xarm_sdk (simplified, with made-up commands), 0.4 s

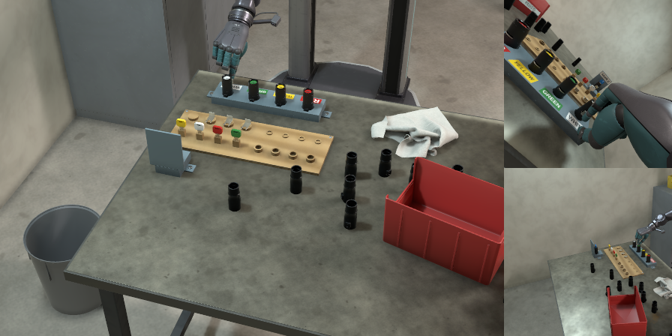R 674 -136 40, 38 -11 -92, 92 10 37, 0, tips 14 30 123, 17 54 120, 6 34 77, -8 29 70, -16 30 61. Base. Camera 2237 465 1192, -71 -25 -66, -31 95 -3
arm.set_servo_cartesian([673.8, -135.6, 39.8, 158.0, 8.2, 92.7])
arm.set_gripper_position(0)
arm.move_thumb(14.2, 30.0, 122.8)
arm.move_index(17.4, 53.5, 120.4)
arm.move_middle(6.5, 34.4, 77.0)
arm.move_ring(-8.0, 29.2, 69.8)
arm.move_little(-16.4, 30.4, 60.9)
base.move(0.0, 0.0, 0.0)

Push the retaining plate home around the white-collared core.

arm.set_servo_cartesian([676.1, -136.0, 40.1, 158.0, 8.2, 92.7])
arm.move_thumb(14.6, 30.9, 122.8)
arm.move_index(17.3, 53.6, 120.5)
arm.move_middle(6.4, 34.4, 77.0)
arm.move_ring(-8.2, 29.1, 68.9)
arm.move_little(-15.8, 30.5, 61.3)
